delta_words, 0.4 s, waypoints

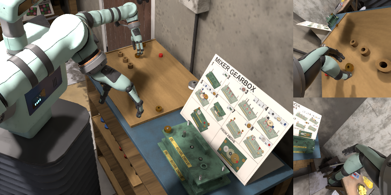R -63 536 591, 0 100 0, 93 0 -37, 81, tips 13 -10 103, 18 89 104, 3 90 105. L -53 959 1484, 0 100 -1, -46 1 89, 43, tips 13 -12 104, 20 -67 105, 5 -68 105. Base. Camera 1848, 0 65 76, 100 0 0

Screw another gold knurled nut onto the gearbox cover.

R tipaway 0 L left 1 down 26 ccw 1 open 1t500500500i500500500m500500500
